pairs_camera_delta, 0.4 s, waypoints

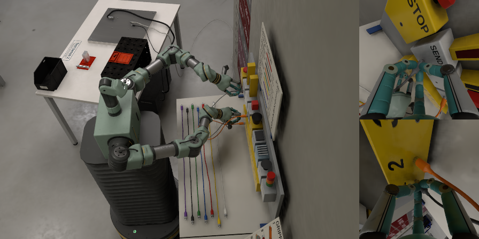R 350 -20 2114, 83 7 56, -56 12 82, 3, tips 0 -4 141, 12 3 144, -12 4 144. L 330 -166 2020, 81 34 47, 58 -52 -62, 8, tips 0 8 142, 12 -6 144, -12 -6 144. Base. Camera 2553, -11 -61 -78

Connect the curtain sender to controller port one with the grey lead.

R: position x=+6 y=+2 z=+0 rotation rx=-0.1 ry=+0.2 rz=+0.1 grip=-3 thumb thumb_x=+0 thumb_y=+0 thumb_z=+1 index index_x=-14 index_y=-4 index_z=-7 middle middle_x=+12 middle_y=-4 middle_z=-6 | L: position x=+5 y=+0 z=+1 rotation rx=+0.0 ry=+0.1 rz=-0.2 grip=-8 thumb thumb_x=+0 thumb_y=-1 thumb_z=+1 index index_x=-6 index_y=+1 index_z=-3 middle middle_x=+6 middle_y=+1 middle_z=-2 | base forward=+0 left=+0 turn_left=+0.0
